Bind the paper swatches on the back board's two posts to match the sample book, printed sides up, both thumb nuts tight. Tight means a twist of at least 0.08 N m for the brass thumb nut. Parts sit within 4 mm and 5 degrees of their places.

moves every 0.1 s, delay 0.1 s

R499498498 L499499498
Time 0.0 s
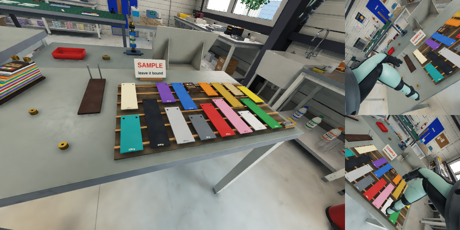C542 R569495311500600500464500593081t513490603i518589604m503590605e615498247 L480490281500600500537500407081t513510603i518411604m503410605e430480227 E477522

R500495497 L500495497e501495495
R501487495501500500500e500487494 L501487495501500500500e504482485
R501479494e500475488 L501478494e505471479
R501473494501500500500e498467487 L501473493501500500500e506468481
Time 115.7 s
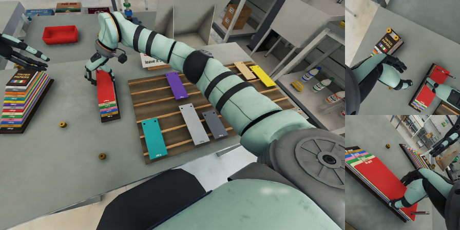C559 R441595340501600498407500463054t515503604i517570605m503569605e527556322 L410568329571569514570428497030t513482604i520440606m505439605e403504248 E474549

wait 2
Rt500507500i500498500m500499500
Rt500501500i500500501m500499500
Rt500499500i500501500m500501500
Rt500498500i500501500m500501500
Rt500498500i500502500m500502500
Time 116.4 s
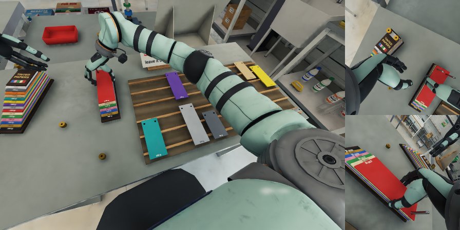C559 R441595340501600497407500463056t515502604i517571606m503570606e527556322 L410568329571569514570428497030t513482604i520440606m505439605e403504248 E474549

Rt500497500i500503500m500503500
Rt499495500i500507500m500508500
Rt499498500
Rt499501500
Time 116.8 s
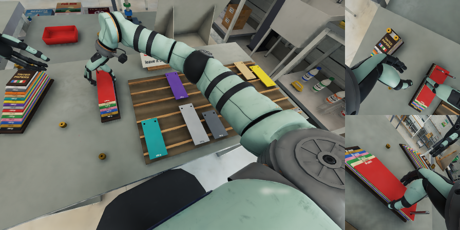C559 R441595340501600497407500463064t514498604i518575606m503574606e527556322 L410568329571569514570428497030t513482604i520440606m505439605e403504248 E474549

Rt499502500
hold
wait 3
R501494499
R502487499
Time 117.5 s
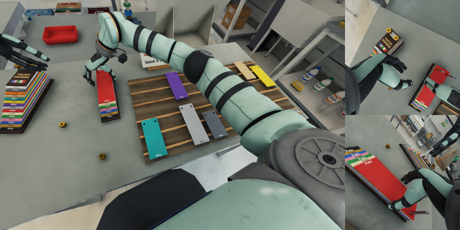C559 R441595340501600497407500463067t513499604i518578606m503579606e527556322 L410568329571569514570428497030t513482604i520440606m505439605e403504248 E474549

R511485502501501500500
R524487507
R536490509
R546494509
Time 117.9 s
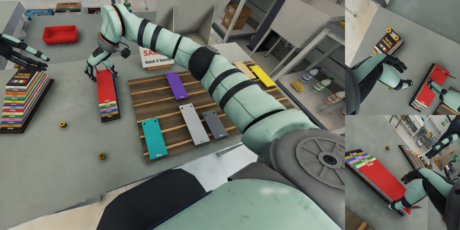C559 R446590342501600499407500464067t513499604i518578606m503579606e533554324 L410568329571569514570428497030t513482604i520440606m505439605e403504248 E474549

R550497504500501500500
R550499494e548510503
R548500484
R546500477
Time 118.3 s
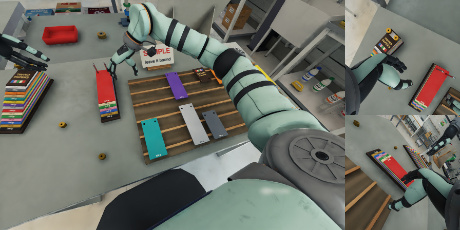C560 R466589343500600499406500465067t513499604i518578606m503579606e554557327 L410568329571569514570428497030t513482604i520440606m505439605e402504248 E474549

R544500473499501500500
R543501472
R543501472
R543501472500500499500
